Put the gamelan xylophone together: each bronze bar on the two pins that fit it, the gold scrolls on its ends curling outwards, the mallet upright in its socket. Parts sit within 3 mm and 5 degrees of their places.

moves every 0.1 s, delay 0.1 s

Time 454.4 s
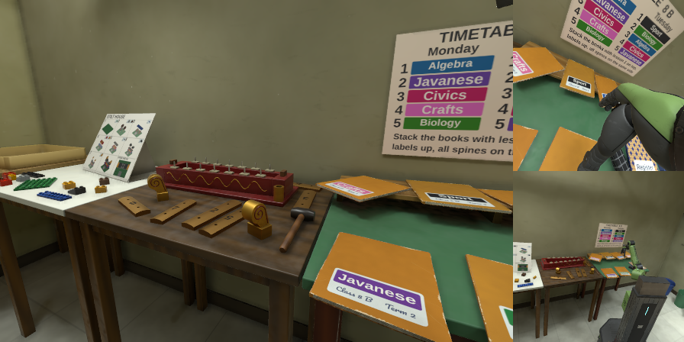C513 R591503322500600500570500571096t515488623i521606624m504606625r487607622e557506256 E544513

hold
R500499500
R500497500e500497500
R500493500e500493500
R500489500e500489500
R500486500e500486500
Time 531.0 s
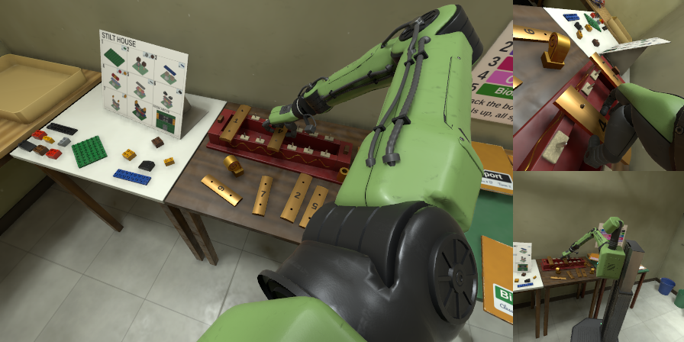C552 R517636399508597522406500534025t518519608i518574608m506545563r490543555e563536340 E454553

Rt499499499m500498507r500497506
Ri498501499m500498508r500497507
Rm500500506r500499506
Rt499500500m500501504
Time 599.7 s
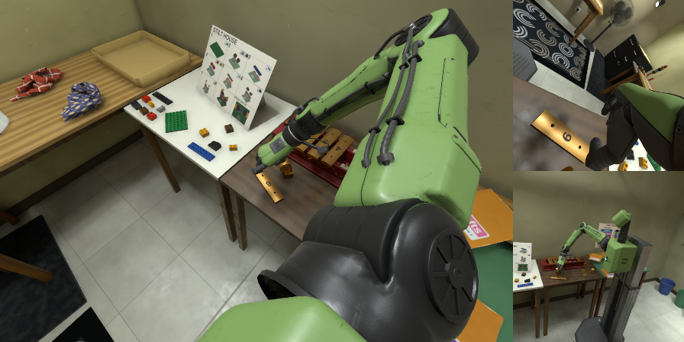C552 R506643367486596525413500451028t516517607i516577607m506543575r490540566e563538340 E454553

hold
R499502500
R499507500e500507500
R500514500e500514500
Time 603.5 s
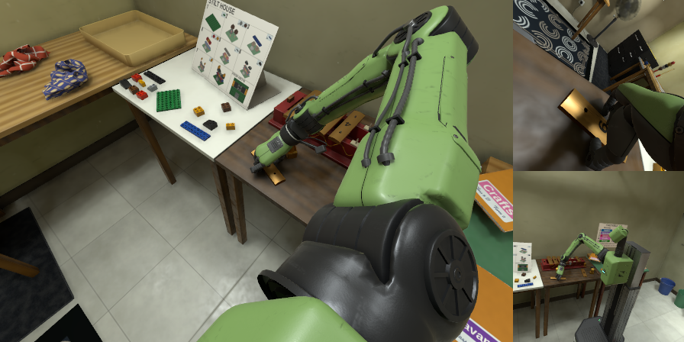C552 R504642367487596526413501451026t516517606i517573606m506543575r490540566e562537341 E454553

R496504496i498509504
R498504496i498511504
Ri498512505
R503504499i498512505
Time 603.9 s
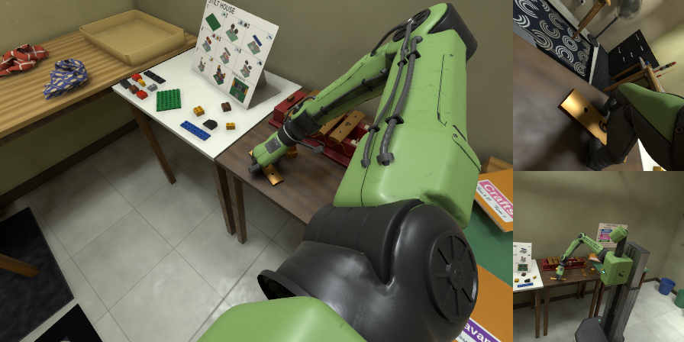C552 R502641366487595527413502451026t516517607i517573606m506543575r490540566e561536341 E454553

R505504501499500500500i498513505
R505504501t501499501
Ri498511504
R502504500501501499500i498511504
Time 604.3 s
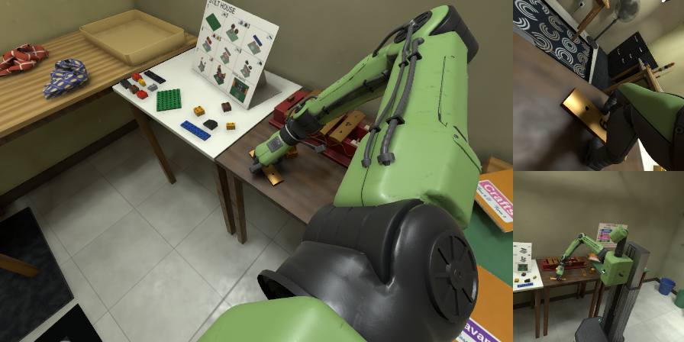C552 R504641367486596525413500450028t516518607i516577607m506543575r490540566e562537341 E454553

hold
Rt500498500
Ri498509504
R500504499
R498503498500500499500i498508504
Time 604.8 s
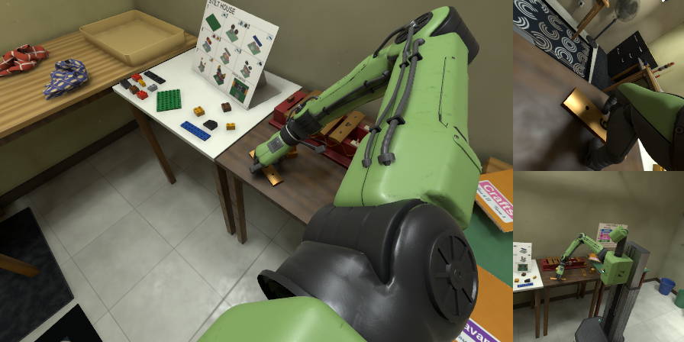C552 R504642367486596526413500451029t516517607i516579607m506543575r490540566e563537341 E454553

hold
R499503499t500502500i500501502
Rt500506499i501495499m500500498r500500498
Rt500509499i501491498m500500497r500500497
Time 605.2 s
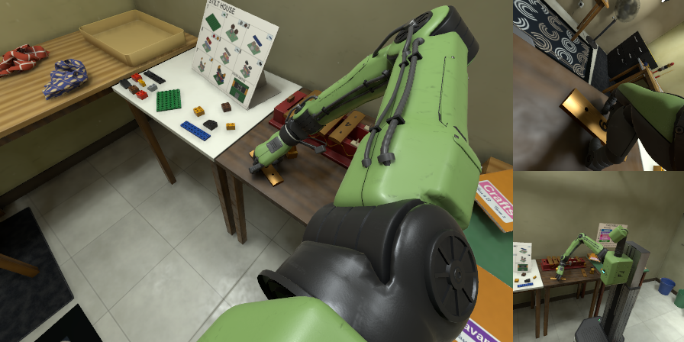C552 R503642366485596525413500451029t516517607i516578608m506543575r490540566e562537341 E454553

Rt500499500i500499500m500501500r499500500
R501504500t500496500m500500501r500500501
R501507500t500494501i499505502m500500502r500500502e499506501
R501509500t500494501e499507500
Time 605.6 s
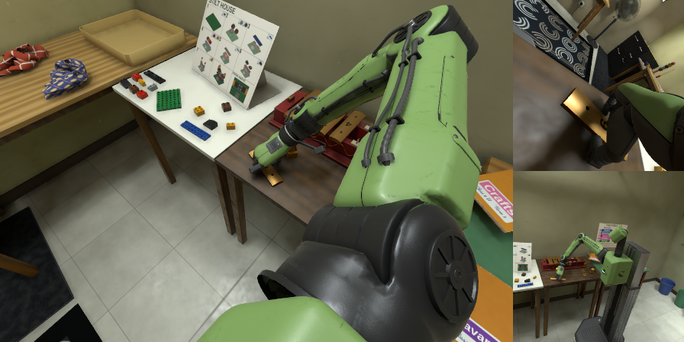C552 R503641366486596526413500451023t516520606i517573606m506544574r490540565e562537341 E454553

Rt500494501i499506503
Ri498507504
Rt500494501i498508504
Ri498509505
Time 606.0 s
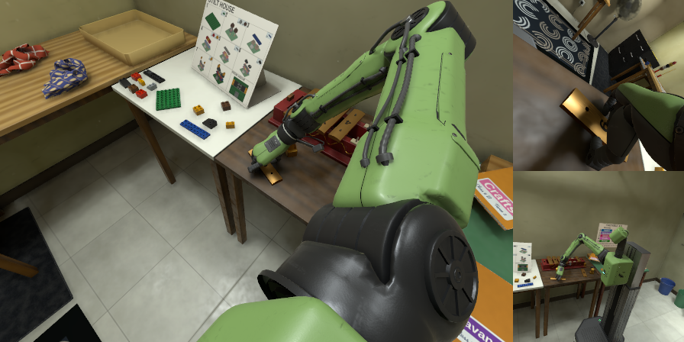C552 R502640367487596526413501451025t516519606i517573605m506544574r490540566e561536343 E454553

Ri498510505
Rt501503501i500499504
Rt501504501i500497503
hold
Rt500499500i500497502
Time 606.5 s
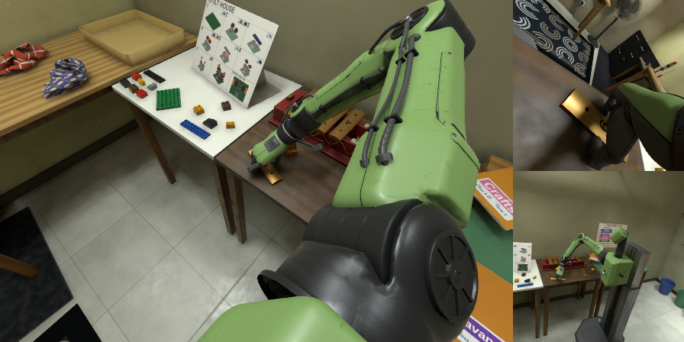C552 R502640367487596526413501450023t516520606i517572605m506544574r490540566e561536343 E454553

Rt501498501i500500503
Rt501504500i500497501m500500499r500500499
Rt502512498i501490499m500500497r500500497
R505508501500500500500t503518496i503484496
Rm500500497r500500497
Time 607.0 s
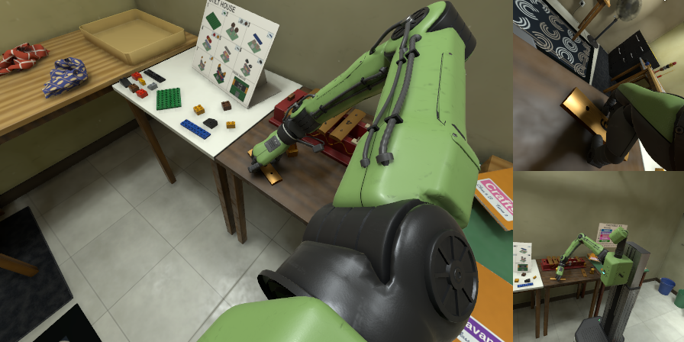C552 R502640367487596525413501450021t515522605i517571604m506544572r490540564e561536342 E454553

Rt503518496m500500497r500500497
Rm500500497
Ri502483496m500500497r500500497
hold
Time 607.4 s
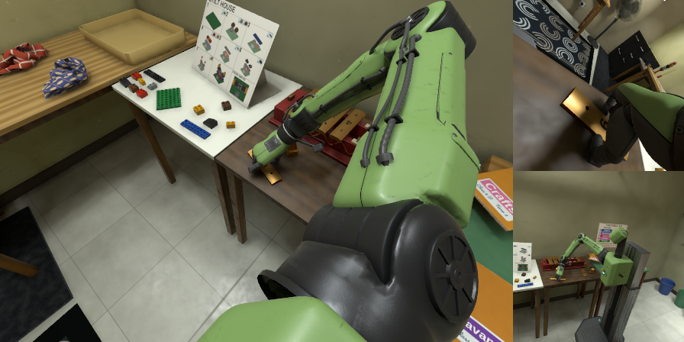C552 R502640367487596525413501450021t516522605i518571605m506544568r490540561e561536342 E454553

R505507501m500500497r500501497
R505503501e504499498
R505495501m500500497r500501498e504492498
R505486501e504484498
R503476500t501518493i503483492m500501498r500501498e502478499
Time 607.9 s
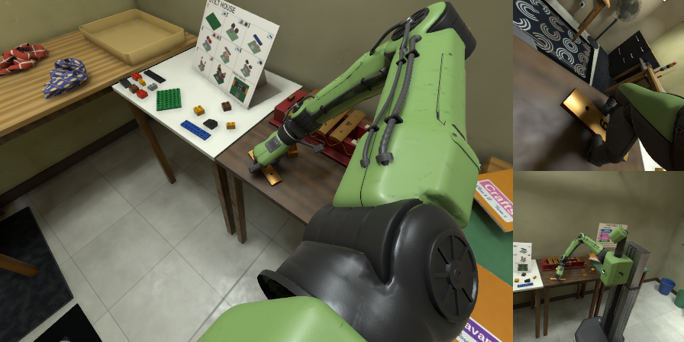C552 R503642366487596525413501450020t516522607i517571607m506544565r490541558e562536341 E454553

R500467498e500475500
R499468498e500475500
R500471499e500476500
R502474498e500477500
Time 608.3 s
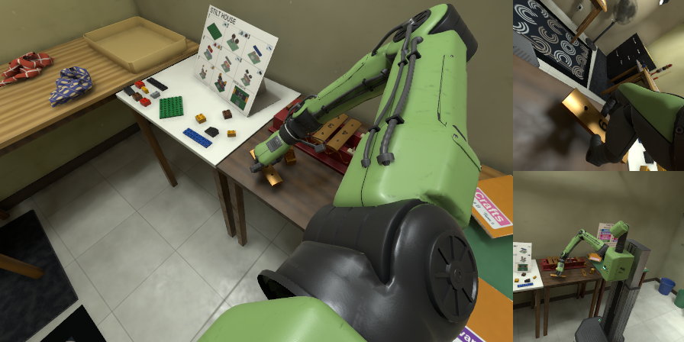C552 R503641366486596524413500450020t517522608i517570608m506545563r490542556e562537341 E454553

R502473498e500477500
R501474497e500478500
R501473497e500477500
R501473498e500477500
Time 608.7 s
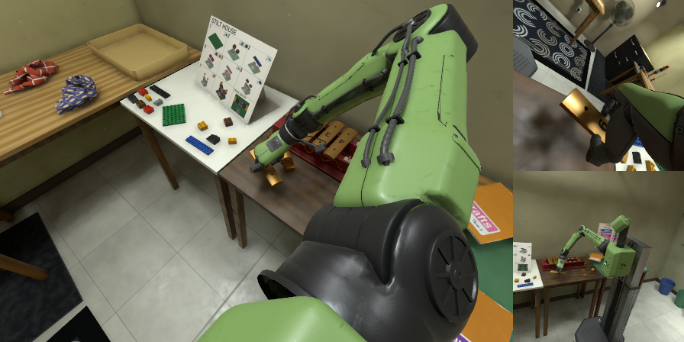C552 R503641366486596524413500450020t517522608i517570608m506545563r490542556e562537341 E454553

R502474498e500477500
R502478498e500478500
R501484497e500483500
Re500492500
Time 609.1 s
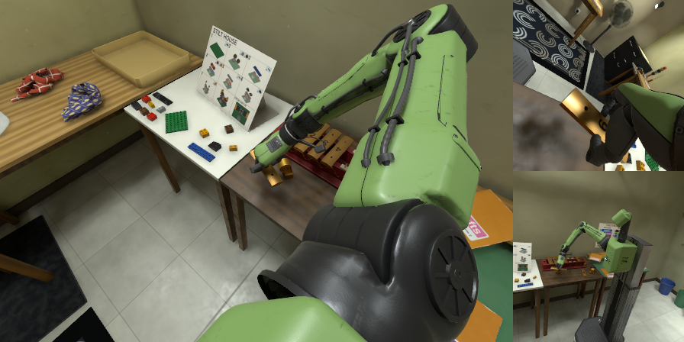C553 R504642366486596525413500450020t517522608i517570608m506545563r490542556e562537340 E454553

hold
hold
hold
R499498500
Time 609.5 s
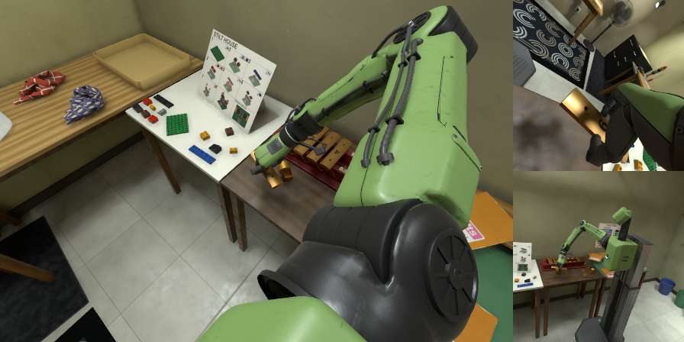C553 R504643365487596525413501450020t517522608i517570608m506545563r490542556e562537340 E454553

B500500499
B502500493
B506500480
R500499500 B511500465
